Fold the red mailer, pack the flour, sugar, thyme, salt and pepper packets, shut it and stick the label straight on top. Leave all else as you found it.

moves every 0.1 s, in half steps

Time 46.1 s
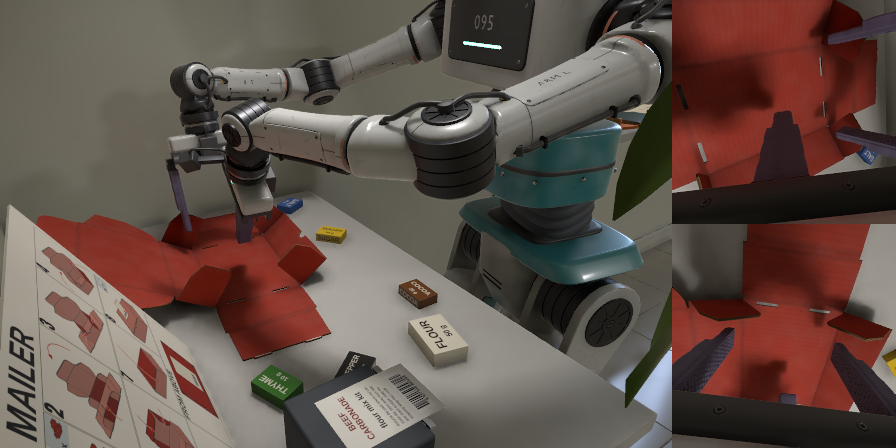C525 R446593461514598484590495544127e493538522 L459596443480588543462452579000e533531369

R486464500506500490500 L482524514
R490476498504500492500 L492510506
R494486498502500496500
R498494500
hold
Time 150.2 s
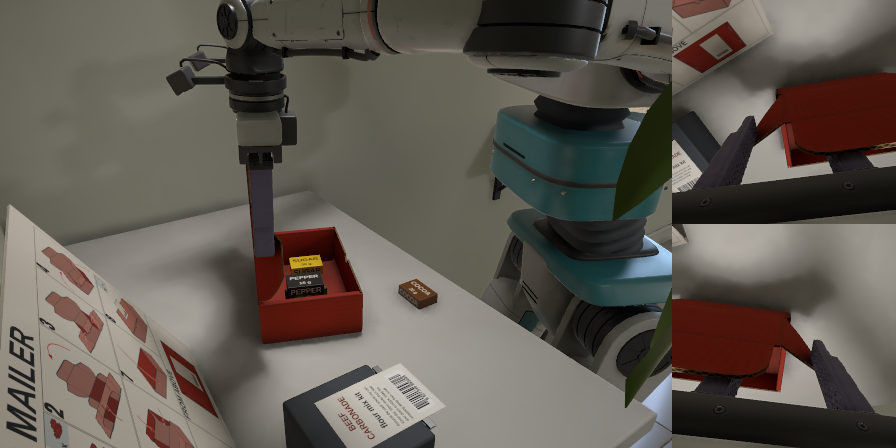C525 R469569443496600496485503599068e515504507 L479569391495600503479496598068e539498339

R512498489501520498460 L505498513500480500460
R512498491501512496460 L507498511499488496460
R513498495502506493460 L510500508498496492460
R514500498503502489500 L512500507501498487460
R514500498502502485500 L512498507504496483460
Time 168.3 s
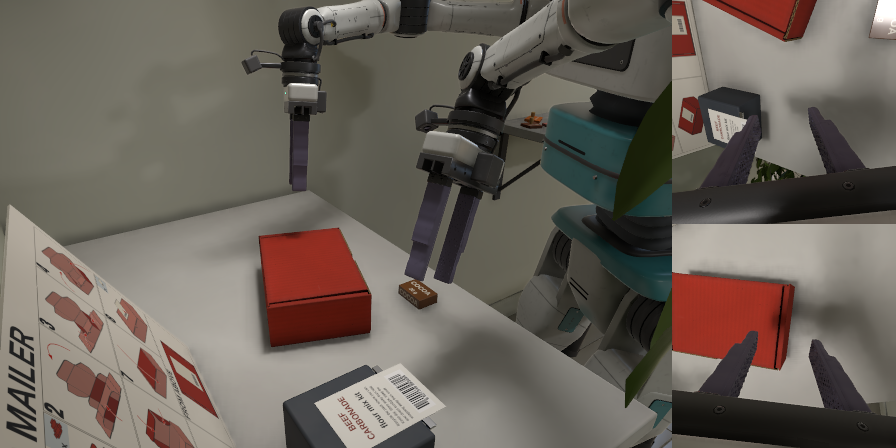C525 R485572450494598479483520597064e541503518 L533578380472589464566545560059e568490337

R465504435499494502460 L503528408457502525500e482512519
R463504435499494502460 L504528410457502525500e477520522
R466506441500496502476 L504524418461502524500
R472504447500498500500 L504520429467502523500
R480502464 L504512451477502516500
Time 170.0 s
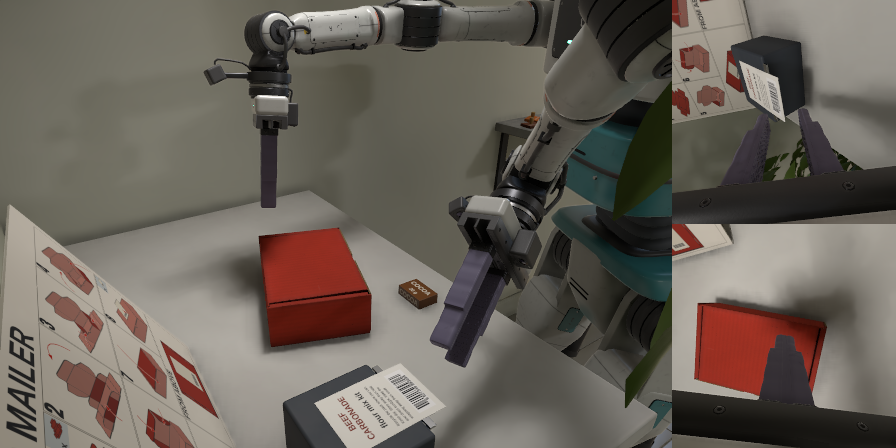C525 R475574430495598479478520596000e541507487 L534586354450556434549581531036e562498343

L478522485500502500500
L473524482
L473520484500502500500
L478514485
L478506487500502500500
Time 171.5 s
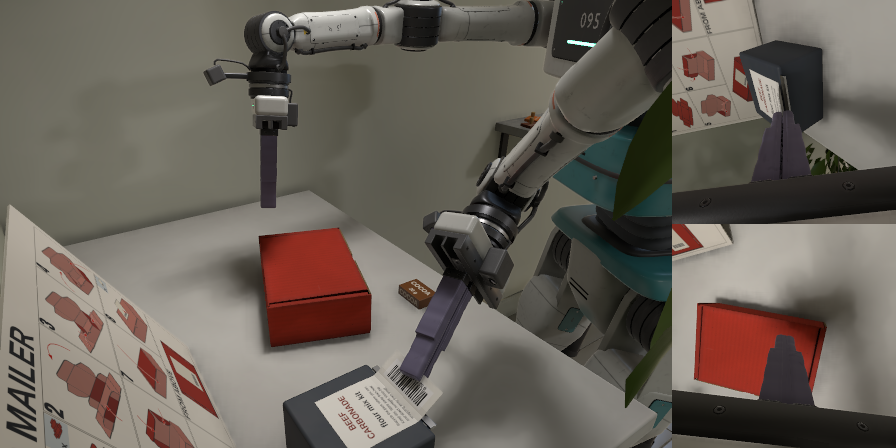C525 R475574431495598479478520596000e541507487 L524588347449555434549582530000e566499337

hold
L502500501
L505484503
L505464503
L505448503
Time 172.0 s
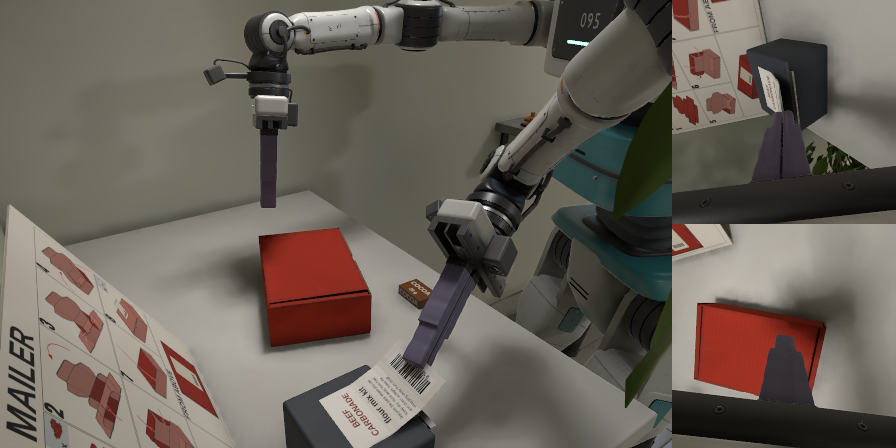C525 R475574431495598479478520596000e540507487 L525583348449556434550581530000e567496337

L510444506
L508442506
L507446502
L504462501
L502480501
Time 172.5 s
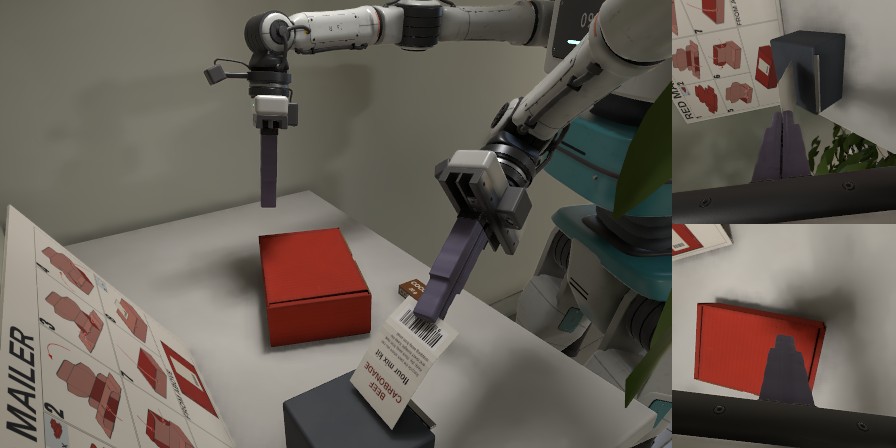C525 R475574431495598479478520596000e540507487 L526570349449556435550581530000e571487334

L500492500
hold
hold
L500500500
L501496506
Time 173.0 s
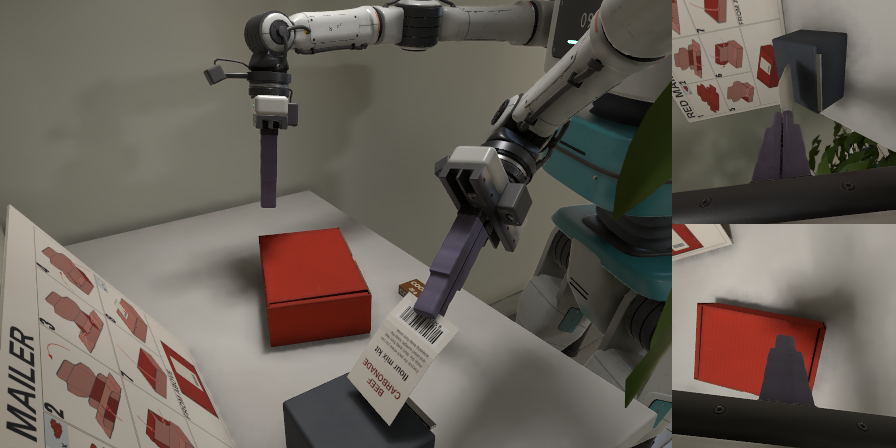C525 R475574431495598479478520596000e541507487 L526569349449556434550581530000e572487334

L507474535500504500500
L512452569500510500500
L508456589500512500500
L501472593500510500500
L489494594500510500500
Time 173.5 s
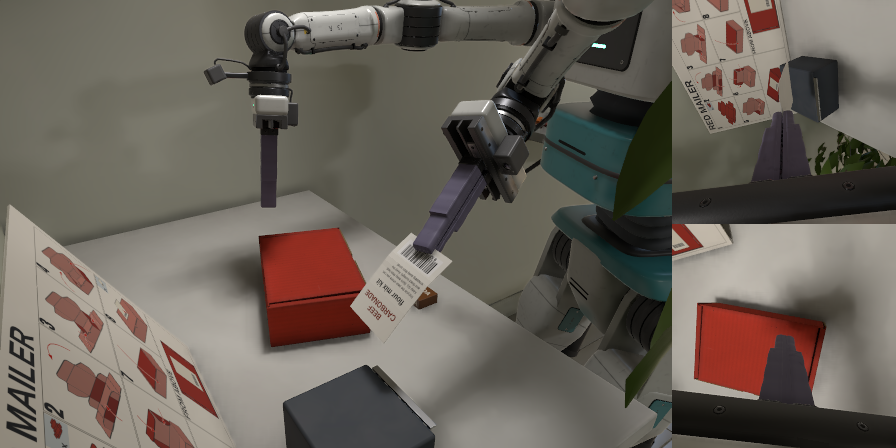C525 R475574431495598479478520596000e541507487 L528560369444556439552581526000e565482345

L478512599500512500500e455500596
L474524602500512500500e458504602
L473528604500512500500
L471530603502512500500
L468528601502512500500
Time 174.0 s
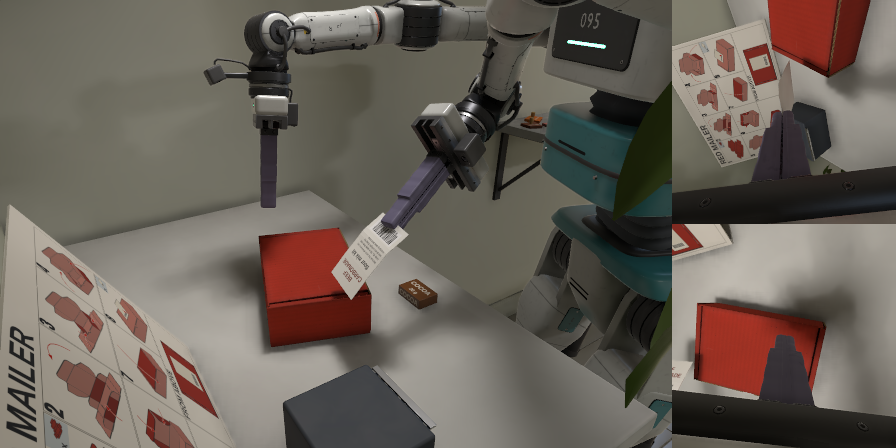C525 R475574431495598479478520596000e541507487 L520567397438556445555581520000e555486371

L463526596500512502500
L454522592500512502500
L438514580502512500500
L422506567502512500500
L416500552502512500500
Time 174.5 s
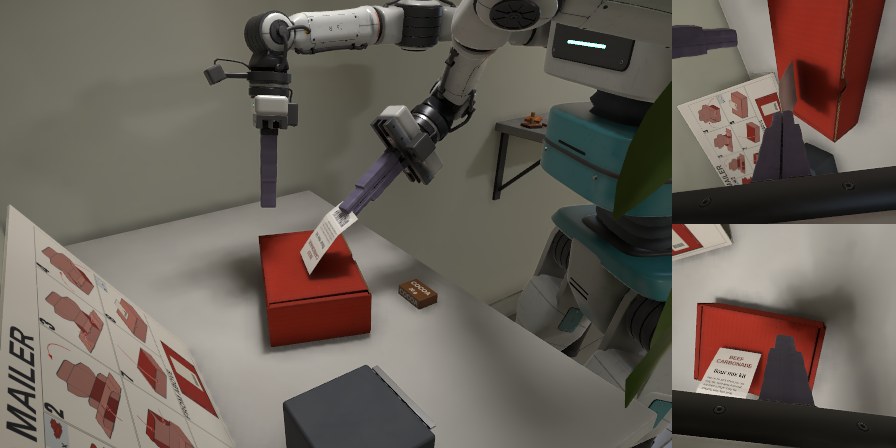C525 R475574431495598479478520596000e541507487 L504571419433556451557581515000e552492388

L422498543500512500500e498514517
L445498528500508502500e497518505
L469498514e498516499
L485498504500504500500
hold
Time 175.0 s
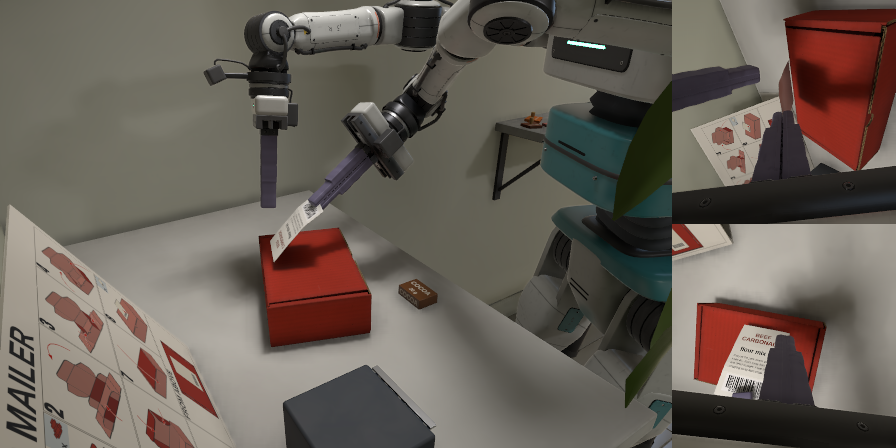C525 R475574431495598479478520596000e541507487 L494571425430556455557581512000e552496391

hold
L500500498500500502500
hold
hold
R503510489 L504522501
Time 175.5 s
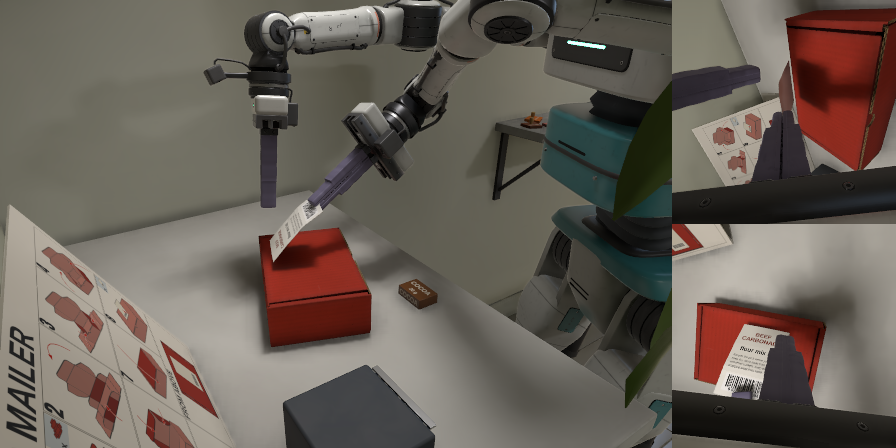C525 R475574431495598479478520596000e540507487 L494571424430555455557582512000e552496391

R509520479 L509542502
R510526475 L513548503
R510524475 L516544504
R510526475 L517540504
R511526477 L516534504
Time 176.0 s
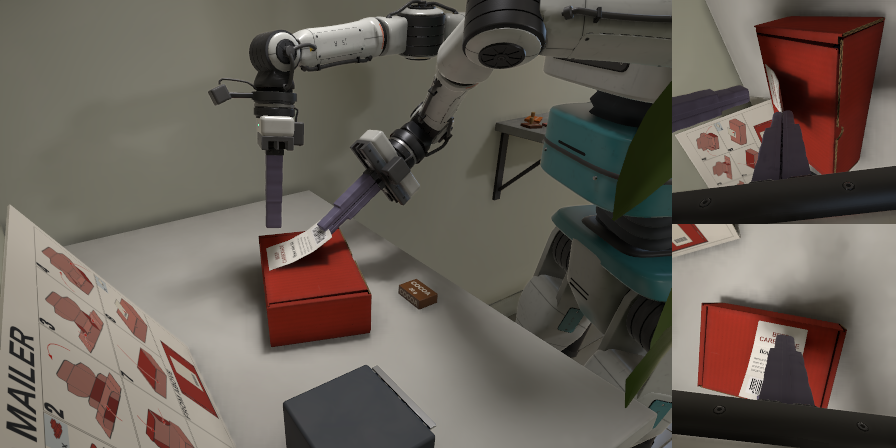C525 R477581424495598479478520596000e542510482 L498583425430555455557582512000e551502394

R509522477 L513530503
R508518482 L509524502
R505514486 L504520501
R502510493 L502514500
R501514498 L502510500
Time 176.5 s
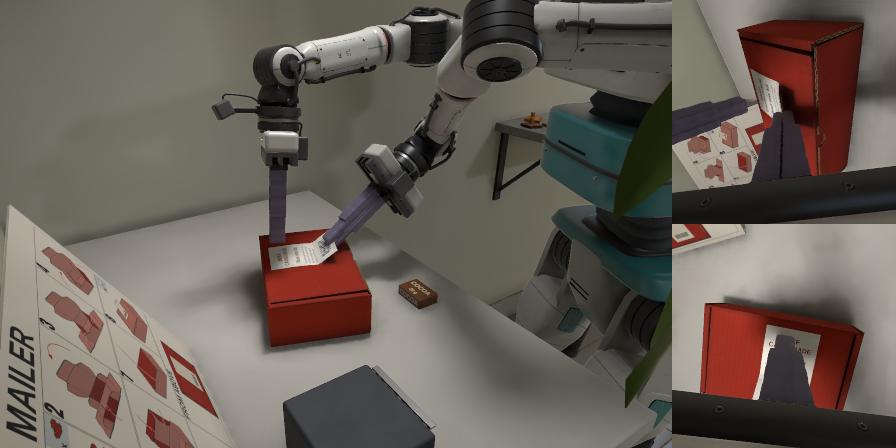C525 R479585420495598479478520596000e543513479 L499588426430555455557582512000e551506396

R500522500
R498526500 L500506500
R500526498
R500522500
R500520500
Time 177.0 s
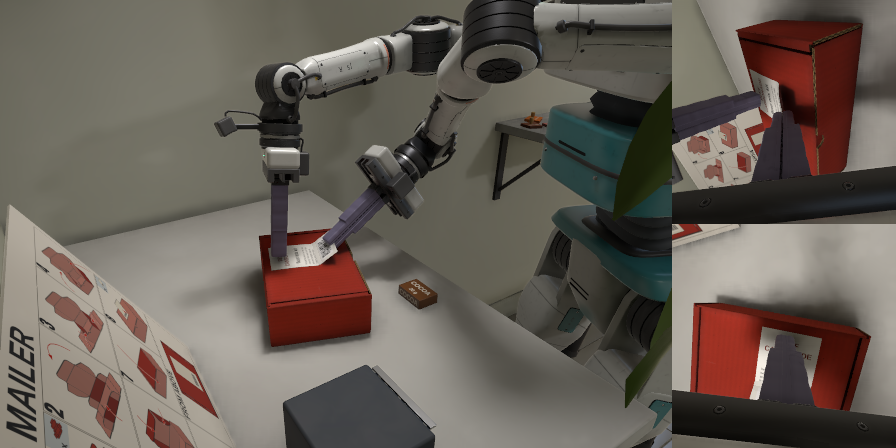C525 R479591420495598479478520596000e544516477 L499589426429555455556582512000e551507396

R498516500
R500512498 L500502500501500498513
R500512498 L498496499
L493490498
hold
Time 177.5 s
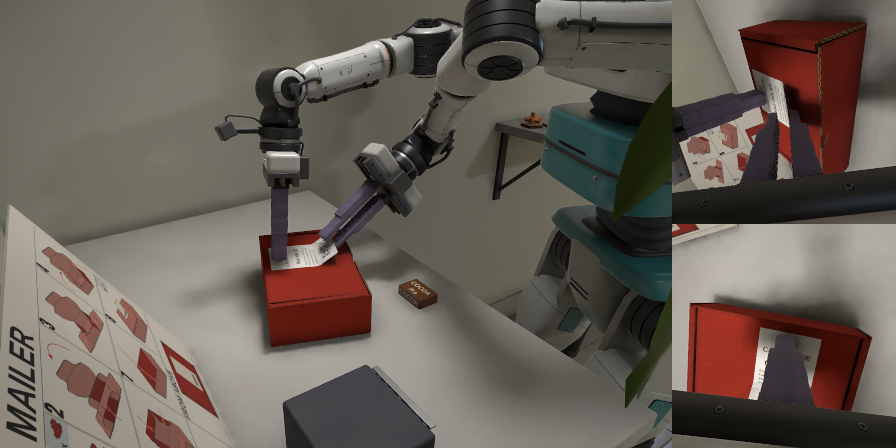C525 R479592420495598479478519596000e544517476 L498588425430556455557581512013e551506395

L502496500
L515496502
L528492505e500500498
L538488503
L545486497498500500540
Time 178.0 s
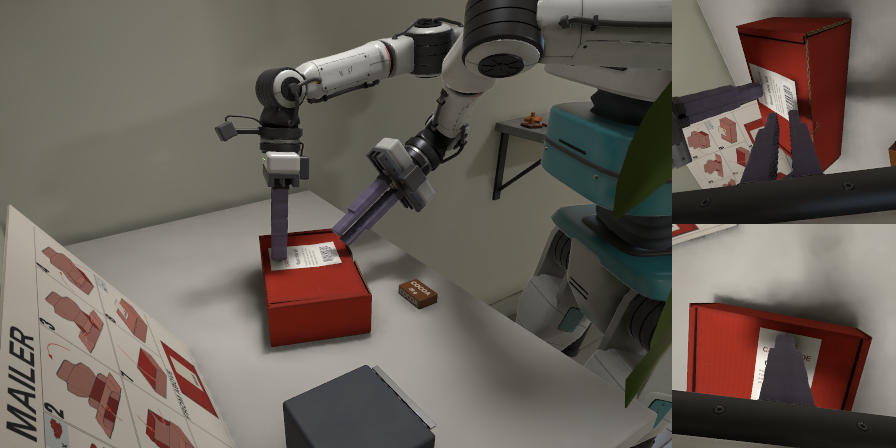C525 R479592420495598479478519596000e544517475 L506586426430556456557581512013e551505395

L548482486498500500540
R500508500 L551478473500498500540
R508496500 L549476457500498500540
R519484503 L545476443500500500540
R535484508 L539476436500500498540
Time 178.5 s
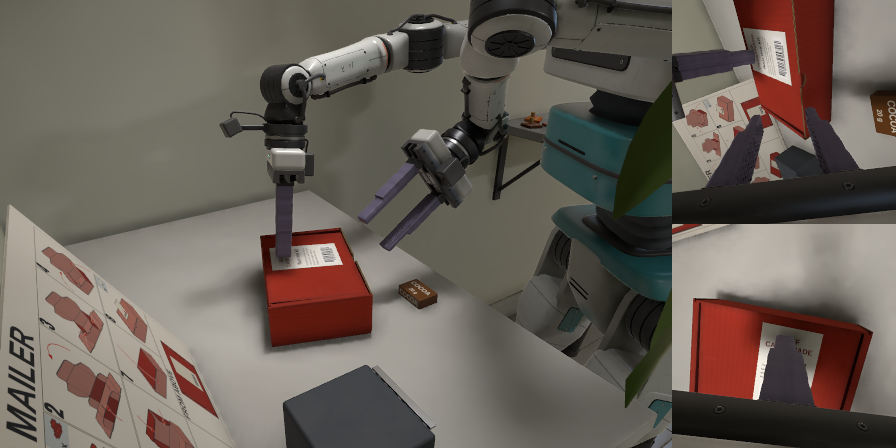C525 R482591420494598479478519596000e542516482 L519580415429555456557581512053e551499388

R546492511 L534474431500498498537e504476441
R537506509 L531476434
R522516505 L524480442
R511518501 L516486459
R504516499 L509494477
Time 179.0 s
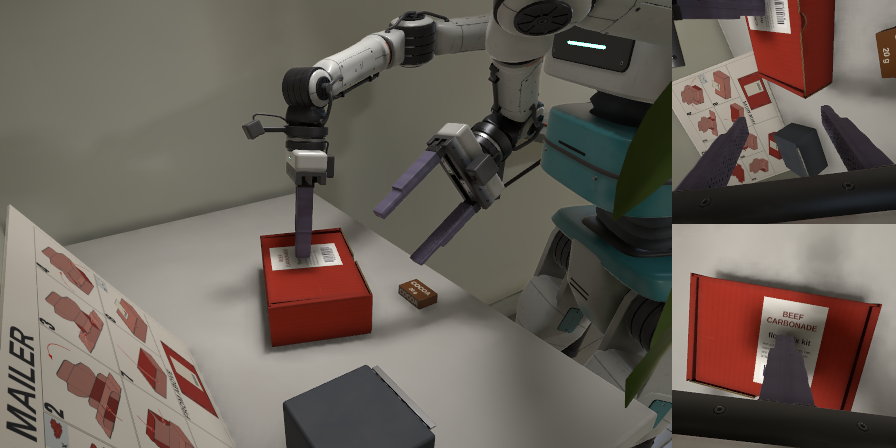C525 R489593422494598479478520596000e540515494 L525574401430556456557581512090e553492374

L504498493
R502506500
R509494502
R519484503
R533482508 L500500500
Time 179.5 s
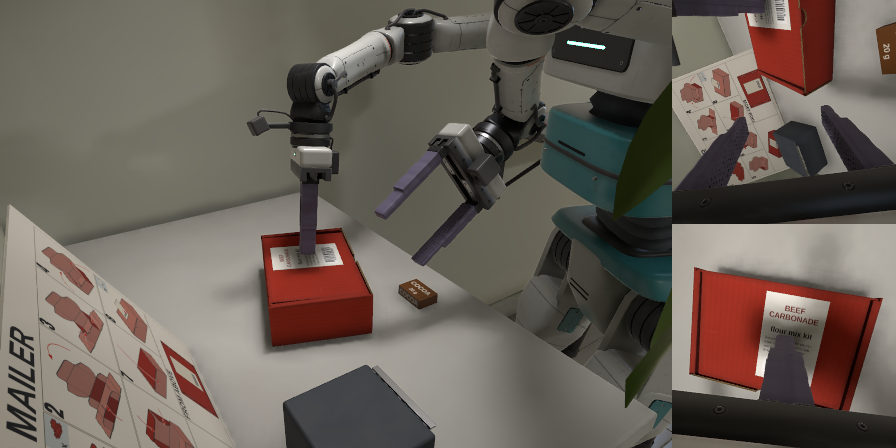C525 R491591422494598479478520596000e539513496 L526574400430556455557581512090e553492374

R544492509e498478542
R537506507
R522518505
R509520502
R502514501
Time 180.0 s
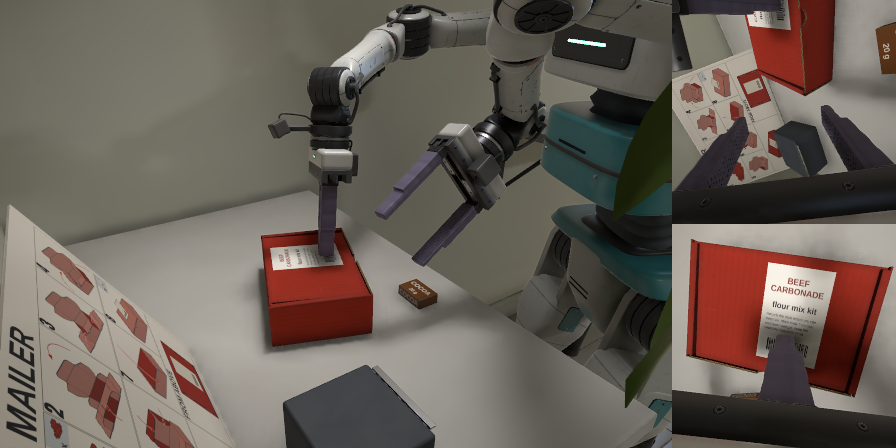C525 R498593424494598479478520596000e539512502 L526574400430556455557581512090e552492374

R500508500
R500502500500498500540
R499482504500498500540
R499458511500500500540
R494442524500500500540 L500498500
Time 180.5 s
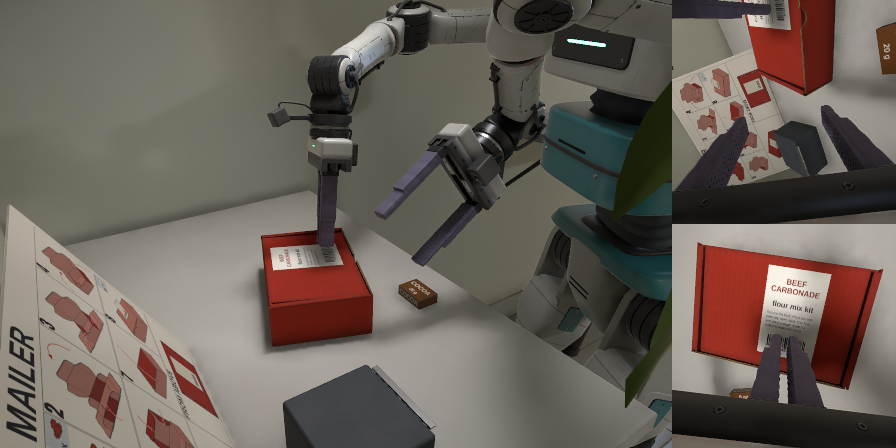C525 R498587426494598479478520596019e539510504 L526574400430556455557581512090e552492374

R490440542500500500540
R487440561500500500540
R485438572500500500540
R484442574500500498531
R486452568
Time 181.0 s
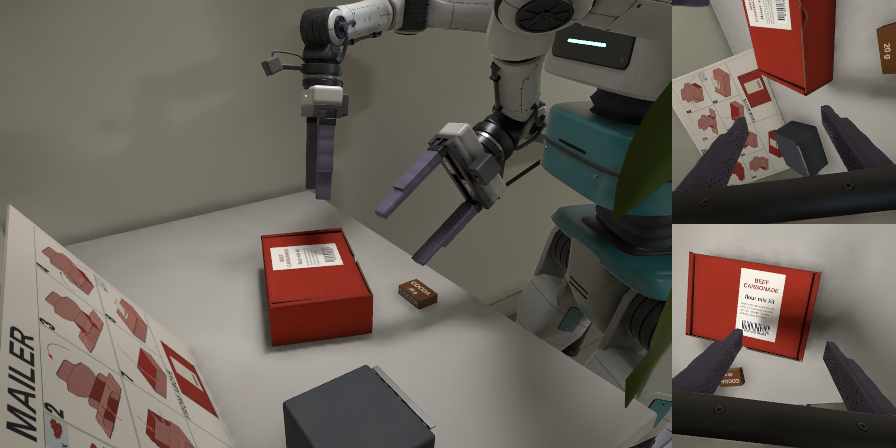C525 R494571443494597478478520595100e541502518 L526574400430556455557581512090e553492374

R490468548
R496482526
R498492509
R499498502
hold
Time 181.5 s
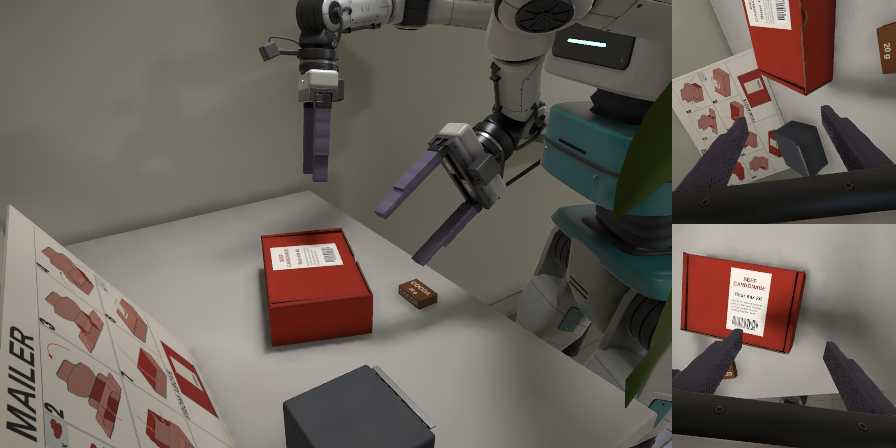C525 R493567448495597478478520595100e542500523 L526574400430556455557581512090e553492374

hold
hold
hold
hold
hold
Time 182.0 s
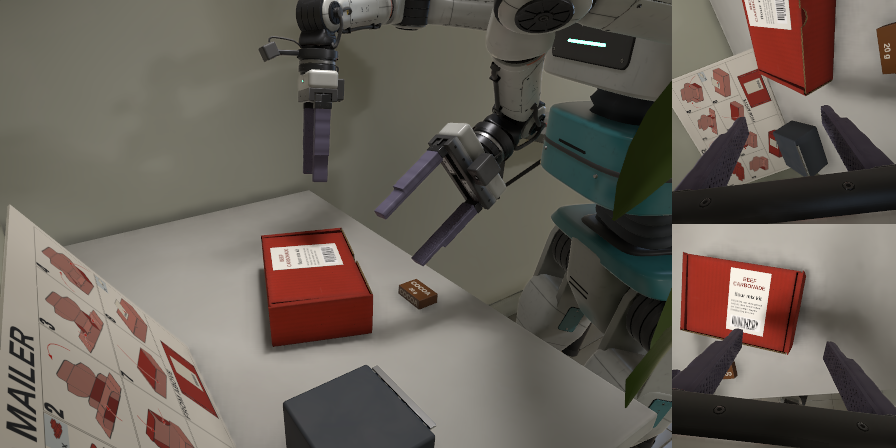C525 R493567448495597478478520595100e542500523 L526574400430556455557581512090e553492374

done
